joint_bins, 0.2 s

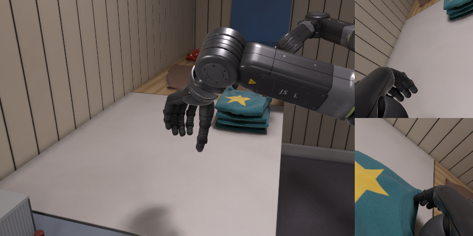R joints 116 71 -112 134 48 -77 87, 452 -288 92, 11 -2 -99, 95 -28 11, 96, tips 15 -12 123, 21 105 125, 4 105 125, -13 106 122, -28 103 102. L joints 101 46 -76 54 114 -79 -58, 630 325 183, 8 -3 -100, -43 90 -6, 52, tips 15 -14 124, 21 -80 125, 4 -80 125, -13 -80 122, -28 -83 109. Torso joints 206. Base. Camera 597 944 479, 10 -92 -38, -99 -10 -1

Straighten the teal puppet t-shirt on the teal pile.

128 127 128 125 130 129 125 255 128 128 128 128 128 128 128 128 128 128 128 128 128 128 128 128 128 128 128 128 128 128 139 128 128 128 128 128 128 128 128 128 128 128 128 128 128 128 128 128 128 128
